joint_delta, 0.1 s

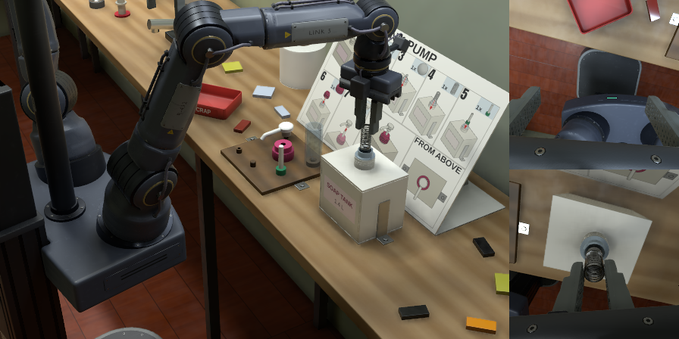R joints 0 15 -25 69 -12 89 -35, 430 -446 227, 0 0 -100, 17 -99 0, 21. L joints -38 6 -6 85 -17 100 31, 351 138 298, 0 0 -100, 0 -100 0, 110. Torso joints 522. Base. Camera -569 -1365 1024, 51 65 -56, 78 -62 -1

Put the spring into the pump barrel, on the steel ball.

R503500500520501479501498 B500500500
